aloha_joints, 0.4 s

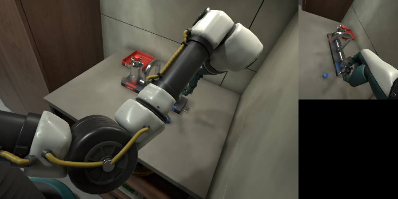R joints 41 49 74 71 -94 -46, 517 -494 145, 1 0 -100, 75 66 1, 8, tips 15 31 124, 16 63 125, 7 45 64, -10 41 57, -21 41 52. Torso joints 353. Base. Camera 73 -540 500, 68 23 -70, 43 -90 11
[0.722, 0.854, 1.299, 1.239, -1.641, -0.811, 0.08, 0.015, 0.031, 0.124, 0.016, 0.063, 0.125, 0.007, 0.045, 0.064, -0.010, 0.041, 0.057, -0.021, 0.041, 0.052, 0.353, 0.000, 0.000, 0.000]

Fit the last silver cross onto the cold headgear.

[0.999, 0.645, 1.063, 0.950, -1.701, -0.864, 0.00, 0.016, 0.047, 0.119, 0.018, 0.048, 0.119, 0.007, 0.045, 0.063, -0.010, 0.042, 0.056, -0.021, 0.041, 0.052, 0.353, 0.000, 0.000, 0.000]
